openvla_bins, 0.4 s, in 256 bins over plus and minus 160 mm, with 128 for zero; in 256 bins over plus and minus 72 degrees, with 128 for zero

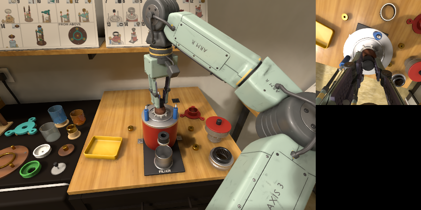R 8 -19 510, 0 82 57, 90 -25 35, 23. Base. Head -1 35. Camera 475, 0 -82 -57

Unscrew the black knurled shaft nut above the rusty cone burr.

128 128 128 128 164 153 80 128 128 128 128 128
